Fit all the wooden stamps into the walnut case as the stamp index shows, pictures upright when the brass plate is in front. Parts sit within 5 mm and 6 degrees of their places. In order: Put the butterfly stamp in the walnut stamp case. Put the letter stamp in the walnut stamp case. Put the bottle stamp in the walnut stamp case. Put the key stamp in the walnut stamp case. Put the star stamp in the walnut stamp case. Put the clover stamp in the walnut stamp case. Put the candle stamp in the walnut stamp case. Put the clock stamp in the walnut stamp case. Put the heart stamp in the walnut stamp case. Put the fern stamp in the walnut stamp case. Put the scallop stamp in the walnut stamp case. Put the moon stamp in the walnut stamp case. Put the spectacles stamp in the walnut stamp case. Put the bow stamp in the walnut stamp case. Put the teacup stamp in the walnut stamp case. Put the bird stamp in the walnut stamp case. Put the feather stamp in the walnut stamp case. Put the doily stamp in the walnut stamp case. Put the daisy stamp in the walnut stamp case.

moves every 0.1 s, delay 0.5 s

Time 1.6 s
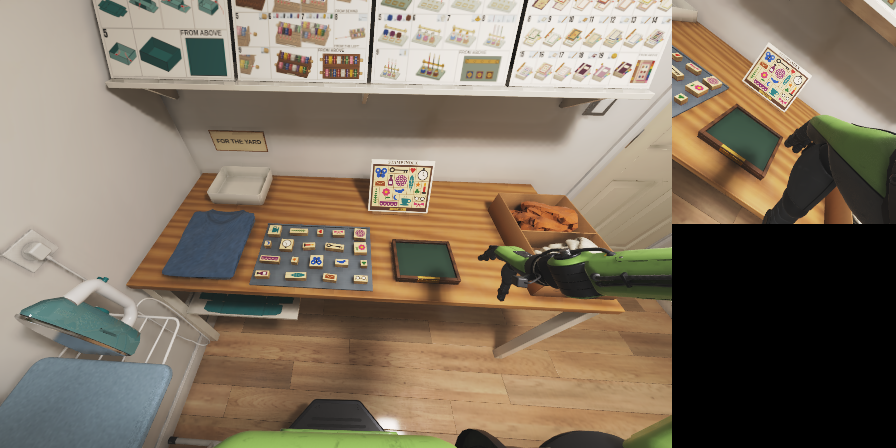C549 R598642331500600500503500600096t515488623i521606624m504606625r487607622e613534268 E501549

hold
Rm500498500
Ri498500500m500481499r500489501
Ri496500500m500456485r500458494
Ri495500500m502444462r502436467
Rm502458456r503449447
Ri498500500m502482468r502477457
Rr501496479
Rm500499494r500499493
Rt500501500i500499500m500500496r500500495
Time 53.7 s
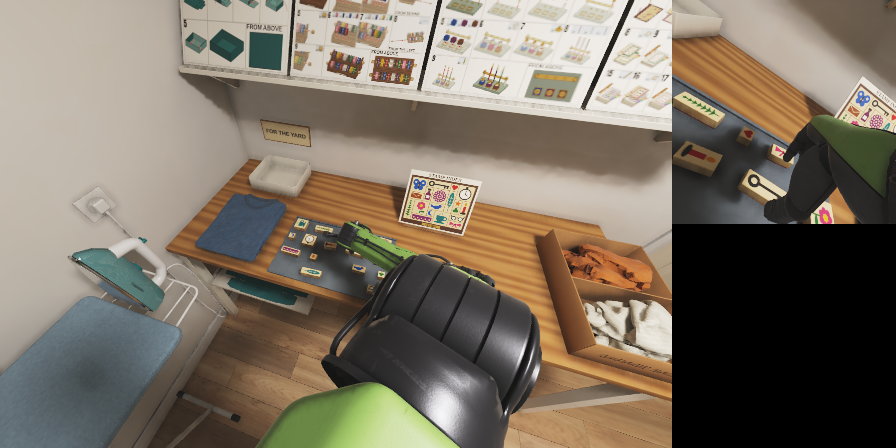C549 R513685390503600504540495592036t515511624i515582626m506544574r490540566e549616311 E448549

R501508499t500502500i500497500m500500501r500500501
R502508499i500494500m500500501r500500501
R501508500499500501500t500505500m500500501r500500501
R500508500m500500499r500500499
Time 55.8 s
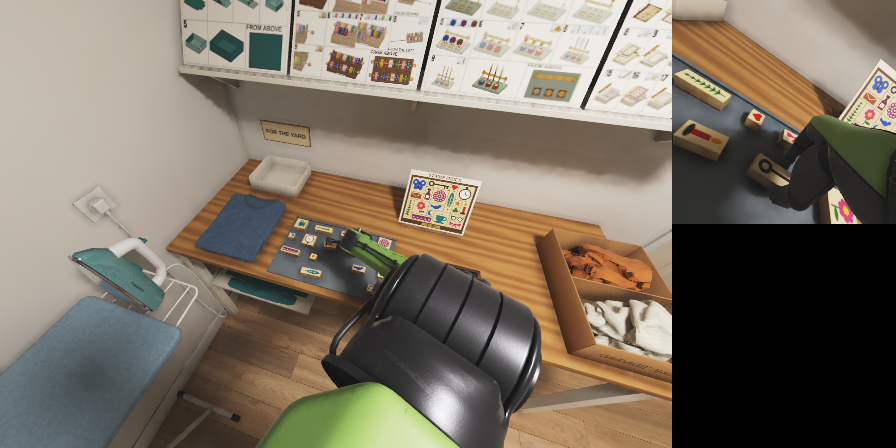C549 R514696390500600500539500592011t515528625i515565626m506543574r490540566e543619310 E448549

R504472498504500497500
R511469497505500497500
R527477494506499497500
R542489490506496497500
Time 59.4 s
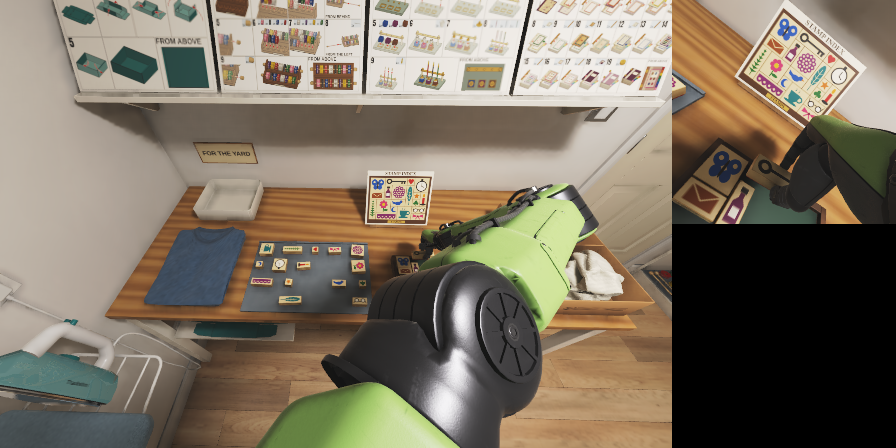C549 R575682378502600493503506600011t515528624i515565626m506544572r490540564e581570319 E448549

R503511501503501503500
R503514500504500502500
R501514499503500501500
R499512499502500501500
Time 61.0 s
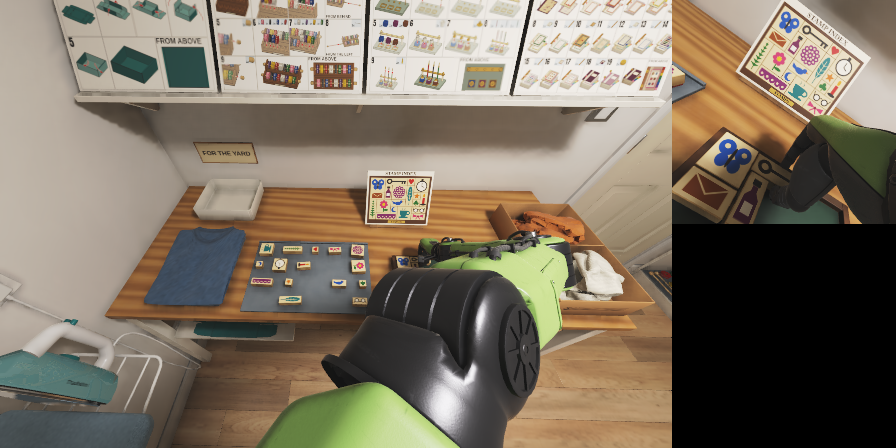C549 R575693378498600501504499600011t515528624i515565626m506544572r490540564e581588307 E448549

Ri500504500
Ri500504500
Rm500500501r500500501
Ri500501500m500500502
R500496500r500500502
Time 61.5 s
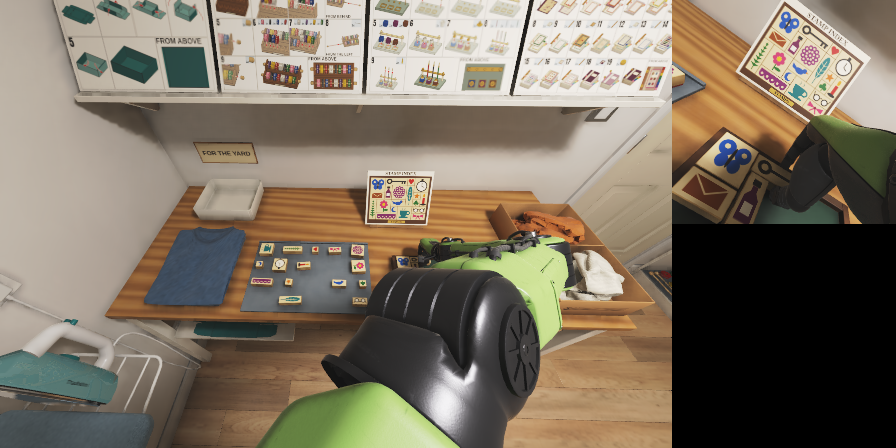C549 R575693378498600501504499600014t515526624i515566626m506544572r490540564e581588307 E448549

R500487500498500500500
R496482499497497498500m500500501
R488481496495491496500
R478486492495484494500
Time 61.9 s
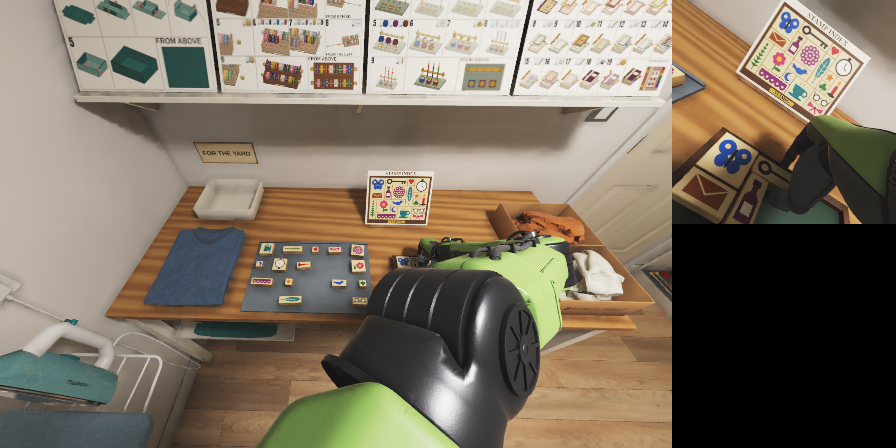C549 R575693378498600501504499600017t515524624i515569626m506544573r490540565e581588307 E448549

R470494488496478493500
R466499486498474493500i500499500
R465499486499472494500
R468499486500474495500
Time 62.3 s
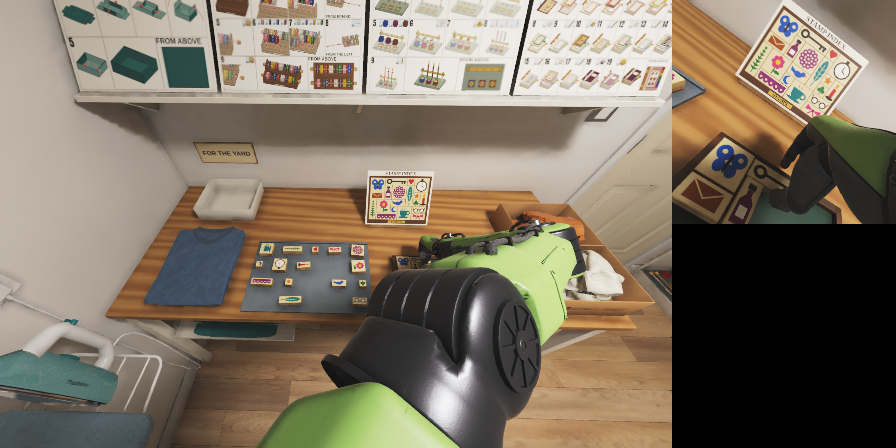C549 R574688377500600498500502600017t515524624i515569626m506543574r490540566e582578313 E448549

R472500488501477495500
R476500490502480497500
R480500491502484498500
R486499494501489499500
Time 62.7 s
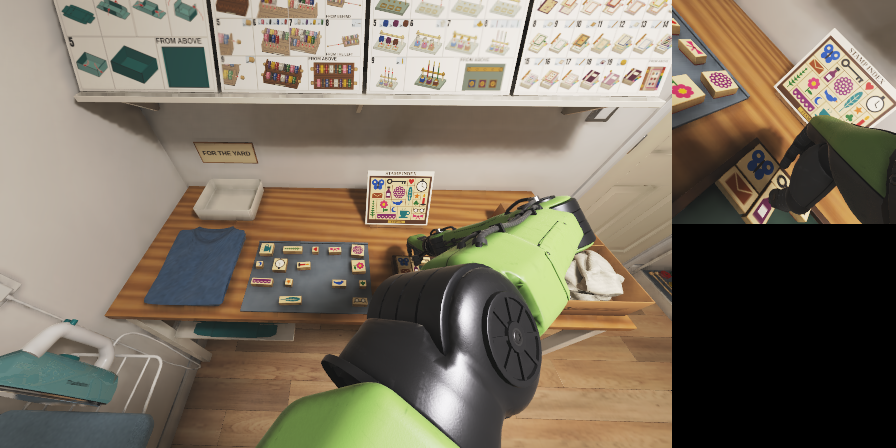C549 R561685372512599496467508594017t515524624i515569626m506543574r490540566e582574317 E448549

R494499497
R499500499500499500500
hold
hold
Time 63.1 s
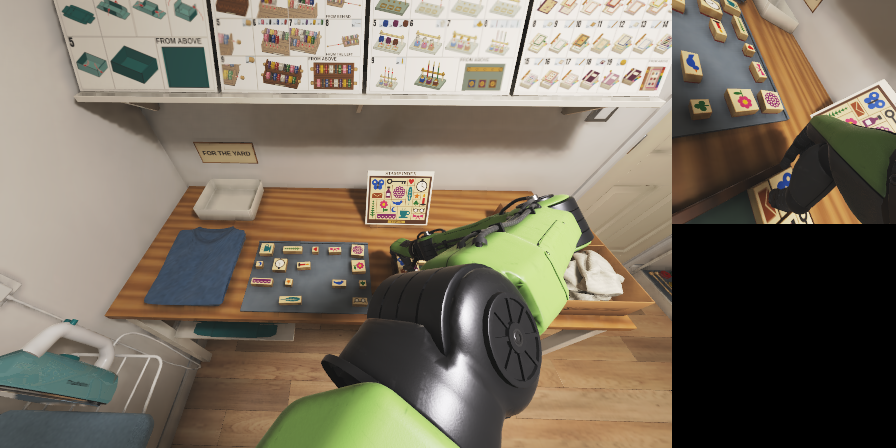C549 R549685367519598503437510577017t515524624i515569626m506543574r490540566e582574316 E448549

B500500503
B499500511
B497500523
R499499500 B496500535
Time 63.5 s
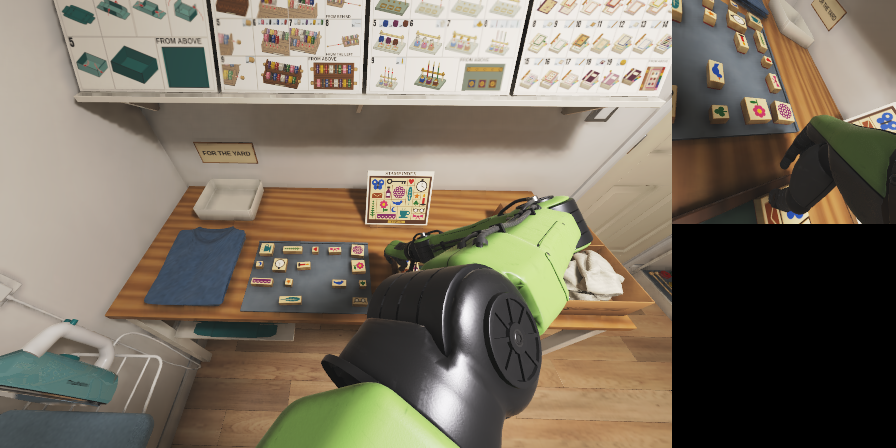C549 R547685367520598505433510574017t515524624i515569626m506543574r490540566e582575316 E448549

R499499500 B495500546
B494500556
R499500500 B493500564
B493499570
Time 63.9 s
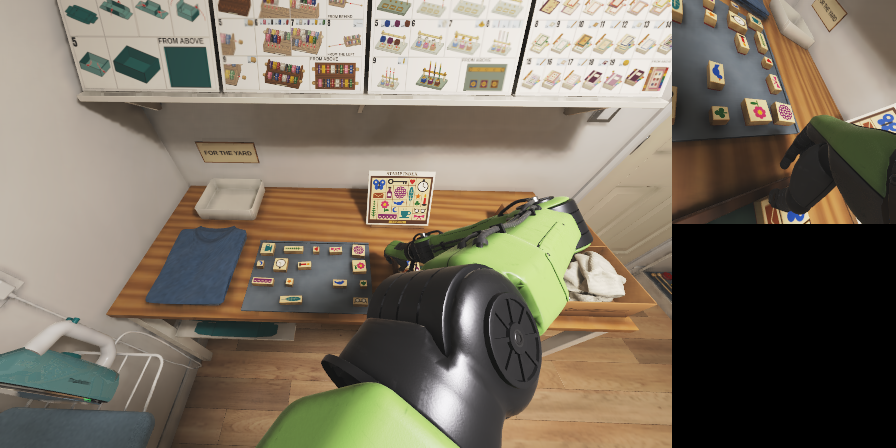C549 R547685367519598505433510574017t515524624i515569626m506543574r490540566e581575317 E448549

R499499500 B493499575
R499499500500499500500 B492499578
B491499578
B492499577
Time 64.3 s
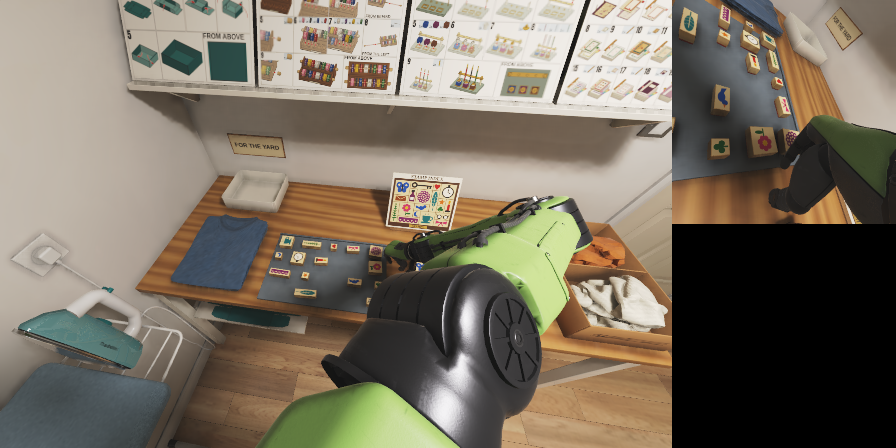C549 R547685367519598505433510574017t515524624i515569626m506543574r490540566e579575318 E448549

B492499574
B493499568
B493500561
B494500553
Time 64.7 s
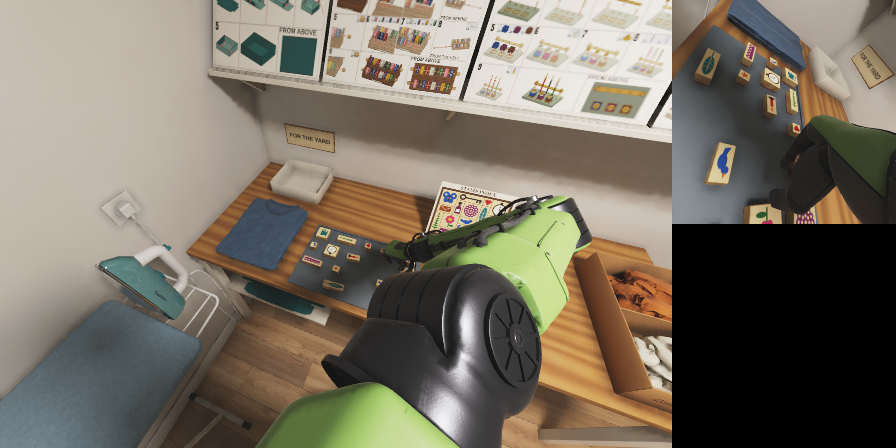C549 R547685367519598505433510573017t515524624i515569626m506543574r490540566e582574316 E448549

B495500544
B497500533
R501500500 B498500521
R501501500500501500500 B499500509
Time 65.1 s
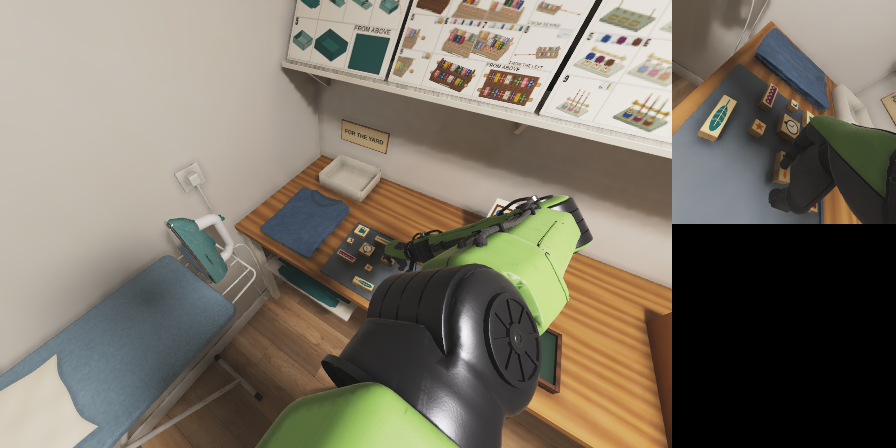C549 R547685367519598505433510573017t515524624i515569626m506543574r490540566e580574318 E448549

hold
hold
hold
R500500500
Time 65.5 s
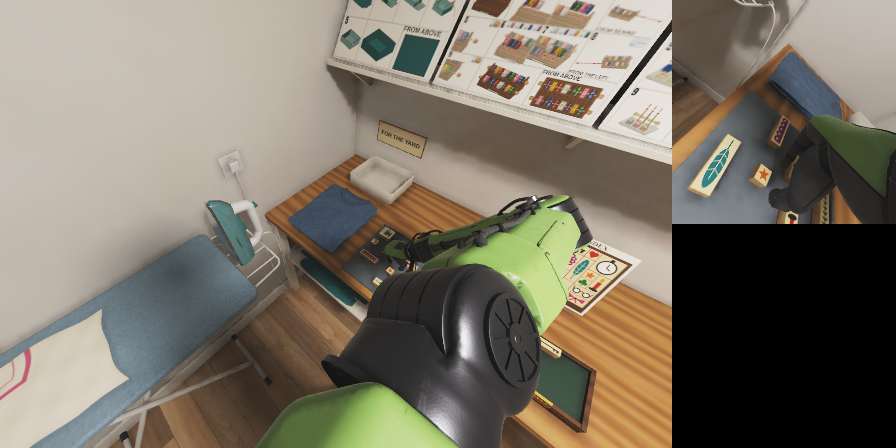C549 R547685367519598505433510573017t515524625i515569626m506543574r490540566e581574317 E448549

hold
hold
R501507500502500501500t501499500i500502500
R502515500504499503500
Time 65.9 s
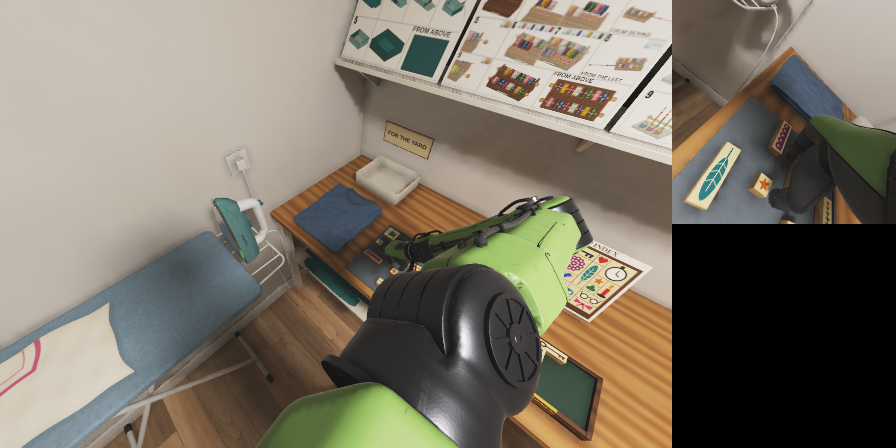C549 R547685367519598505434510574017t515524624i515569626m506543574r490540566e581575316 E448549

R502520499505499503500t500499500
R501520499505500502500
R500517499504500502500
R499513500
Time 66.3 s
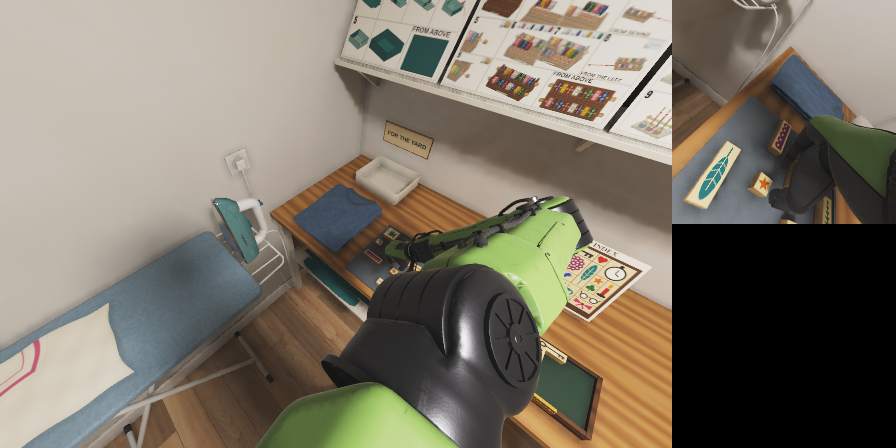C549 R548686367519598506434508574017t515524625i515569626m506543574r490540566e582577314 E448549

R499508500502500500500
hold
hold
hold
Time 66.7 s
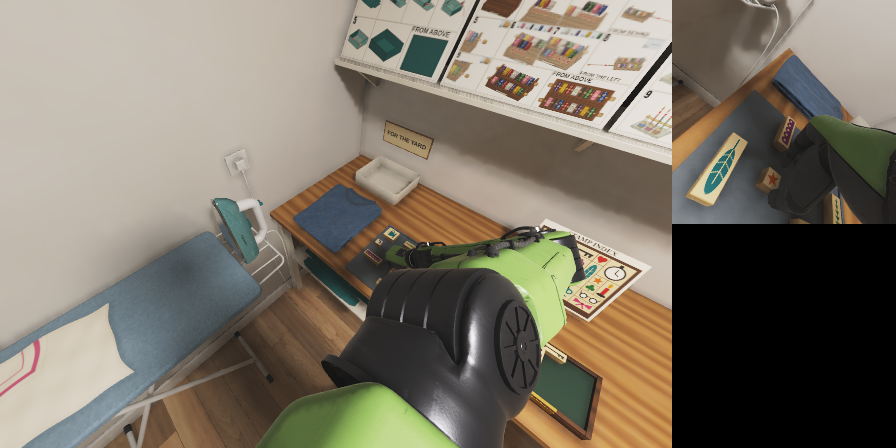C549 R548694367515598512433501574019t515523625i515571626m506544574r490540566e581589305 E448549

Rt500506500i500494500
hold
Ri500493500
Rt500505500i500493500
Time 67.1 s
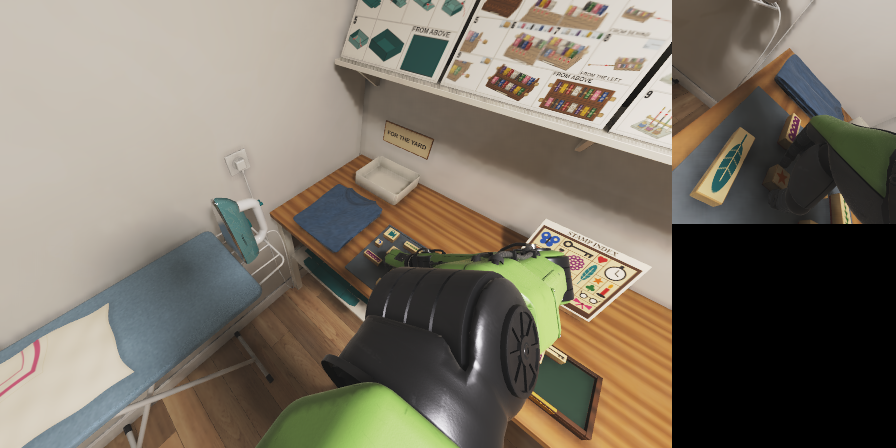C549 R548696367515598514433500574019t515523625i515571626m506544574r490540566e581592304 E448549

Rt500502499i500496499m500500499r500500499
Rm500500498
R500495500499500500500r500500498
R500486500497500499500m500500498
R499478501496501498500
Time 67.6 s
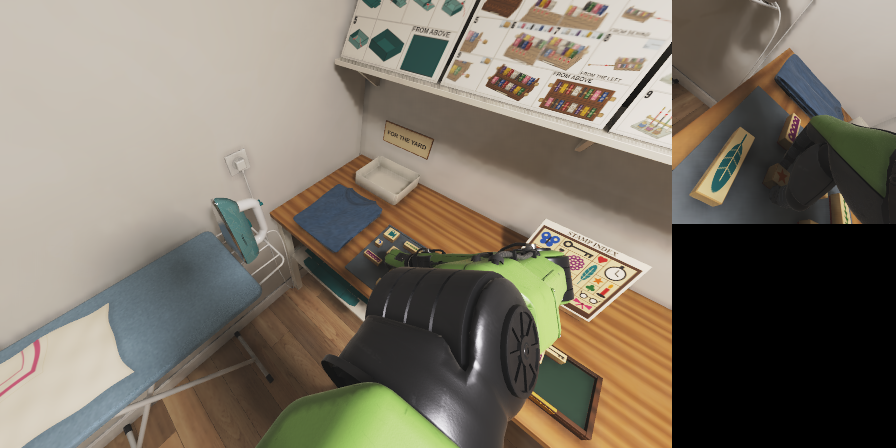C549 R548696367515598514433500574012t515528625i515565626m506544574r490540566e581592304 E448549

R498472502494503496500
R495474504496509495500
R492481506501518495500
R491488506506525498500
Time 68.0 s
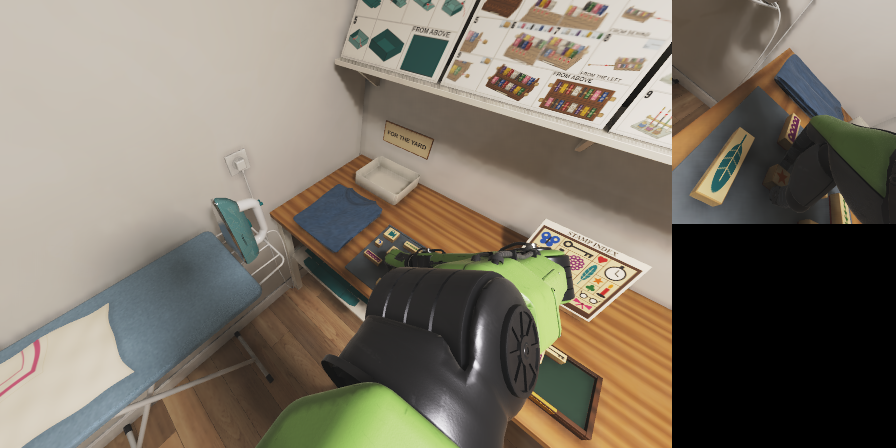C549 R548695367515598513433501574012t515527624i515564626m506544573r490540565e582588306 E448549

R490494507509529500500
R490498508509530502500
R489500509508529502500
R488500510507530502500
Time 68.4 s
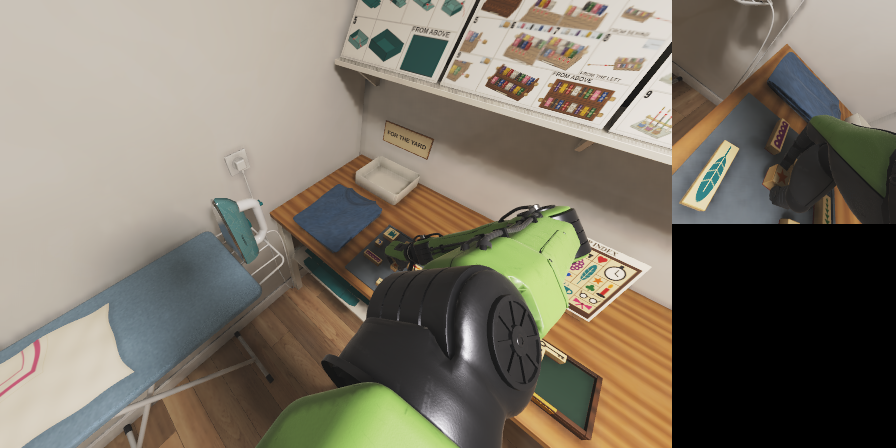C549 R547684368522597505441509580012t515527624i515564626m507544572r490540564e581575317 E448549

R488500511506530502500
R489499511505530502500
R489499511504531502500
R489499511503531502500
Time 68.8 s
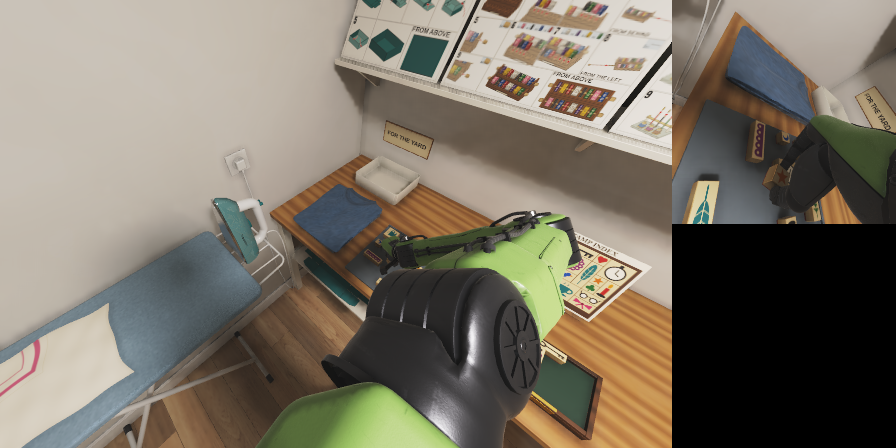C549 R542682372524597507485497599012t515527624i515564626m507544572r490540564e579587311 E448549

R489498511502530502500
R490498511501530502500
R490499511501531502500
R489499512500530501500
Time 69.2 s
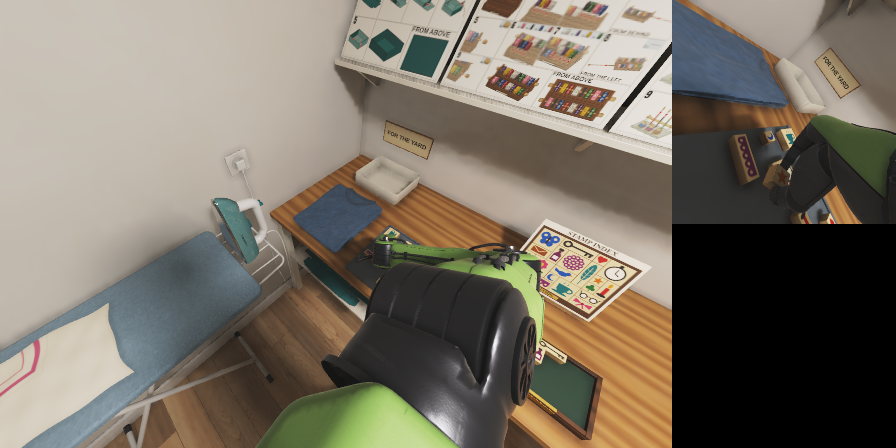C549 R537682376522597503531490594012t515527624i515564626m507544572r490540564e569604307 E448549

R489498512498530501500
R490499511497528501500
R491499510497524501500
R492499508497520501500
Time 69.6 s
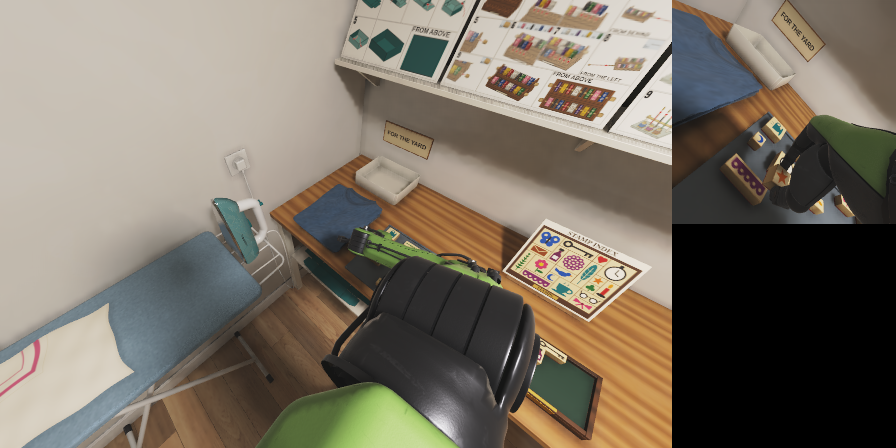C549 R533682380519598497566490574012t515527624i515564626m507544572r490540564e552614311 E448549

R494499506497516501500
R497498504498510501500
R499499501499504500500
hold
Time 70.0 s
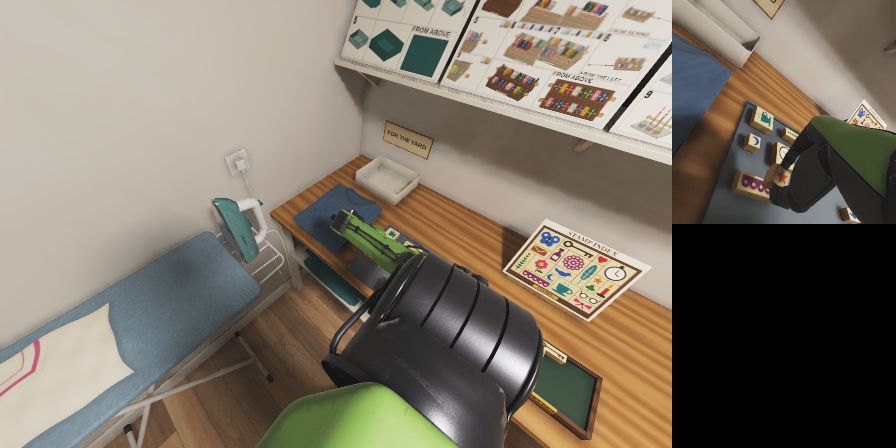C549 R527682385513598485593493535012t515527624i515564626m507544572r490540564e532615321 E448549

hold
hold
R500499500500500500500 B500500498
B498500491
